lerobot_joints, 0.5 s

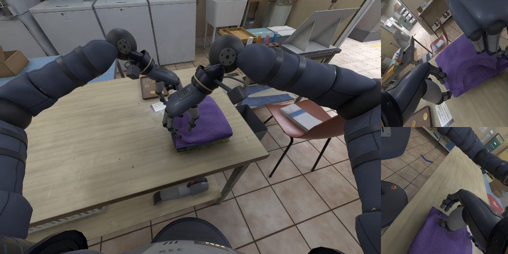R joints 92 26 -78 107 112 -68 -28, 389 42 978, 0 0 -100, -32 95 1, 25, tips 15 27 124, 23 67 125, 6 66 125, -10 40 66, -21 39 59. L joints 85 43 -73 97 100 -69 -19, 538 101 961, -1 0 -100, -32 95 0, 25, tips 15 -27 125, 23 -66 125, 6 -66 125, -10 -41 66, -22 -39 59. Torso joints 596. Base. Head 3 50. Camera 127 5 1303, 64 3 -77, 5 -100 0
{"right_j1.pos": 91.7, "right_j2.pos": 25.9, "right_j3.pos": -78.4, "right_j4.pos": 107.2, "right_j5.pos": 112.3, "right_j6.pos": -68.0, "right_j7.pos": -28.2, "right_grip.pos": 26, "right_thumb_x.pos": 15.0, "right_thumb_y.pos": 26.9, "right_thumb_z.pos": 124.4, "right_index_x.pos": 23.3, "right_index_y.pos": 66.8, "right_index_z.pos": 124.9, "right_middle_x.pos": 6.0, "right_middle_y.pos": 66.1, "right_middle_z.pos": 125.4, "right_ring_x.pos": -9.8, "right_ring_y.pos": 40.3, "right_ring_z.pos": 66.0, "right_little_x.pos": -21.5, "right_little_y.pos": 38.7, "right_little_z.pos": 59.5, "left_j1.pos": 85.3, "left_j2.pos": 42.7, "left_j3.pos": -73.0, "left_j4.pos": 97.0, "left_j5.pos": 99.8, "left_j6.pos": -69.1, "left_j7.pos": -18.6, "left_grip.pos": 26, "left_thumb_x.pos": 15.3, "left_thumb_y.pos": -26.7, "left_thumb_z.pos": 124.7, "left_index_x.pos": 23.4, "left_index_y.pos": -66.1, "left_index_z.pos": 125.1, "left_middle_x.pos": 6.4, "left_middle_y.pos": -66.4, "left_middle_z.pos": 125.1, "left_ring_x.pos": -10.0, "left_ring_y.pos": -40.5, "left_ring_z.pos": 66.4, "left_little_x.pos": -21.6, "left_little_y.pos": -39.4, "left_little_z.pos": 59.4, "t1.pos": 596.4, "forward.pos": 0.0, "left.pos": 0.0, "turn_left.pos": 0.0, "pan.pos": 3.1, "tilt.pos": 50.1}

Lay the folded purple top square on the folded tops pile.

{"right_j1.pos": 93.8, "right_j2.pos": 32.5, "right_j3.pos": -75.7, "right_j4.pos": 107.9, "right_j5.pos": 117.3, "right_j6.pos": -73.0, "right_j7.pos": -32.2, "right_grip.pos": 26, "right_thumb_x.pos": 15.0, "right_thumb_y.pos": 27.0, "right_thumb_z.pos": 124.4, "right_index_x.pos": 23.3, "right_index_y.pos": 66.8, "right_index_z.pos": 124.9, "right_middle_x.pos": 6.2, "right_middle_y.pos": 66.2, "right_middle_z.pos": 125.9, "right_ring_x.pos": -9.9, "right_ring_y.pos": 40.4, "right_ring_z.pos": 65.5, "right_little_x.pos": -21.3, "right_little_y.pos": 38.7, "right_little_z.pos": 59.5, "left_j1.pos": 87.4, "left_j2.pos": 42.1, "left_j3.pos": -71.5, "left_j4.pos": 95.1, "left_j5.pos": 101.4, "left_j6.pos": -71.3, "left_j7.pos": -19.0, "left_grip.pos": 26, "left_thumb_x.pos": 15.3, "left_thumb_y.pos": -26.8, "left_thumb_z.pos": 124.7, "left_index_x.pos": 23.5, "left_index_y.pos": -66.7, "left_index_z.pos": 124.8, "left_middle_x.pos": 6.4, "left_middle_y.pos": -66.2, "left_middle_z.pos": 125.0, "left_ring_x.pos": -10.0, "left_ring_y.pos": -40.5, "left_ring_z.pos": 66.5, "left_little_x.pos": -21.2, "left_little_y.pos": -39.5, "left_little_z.pos": 58.8, "t1.pos": 597.6, "forward.pos": 0.0, "left.pos": 0.0, "turn_left.pos": 0.0, "pan.pos": 3.1, "tilt.pos": 50.1}
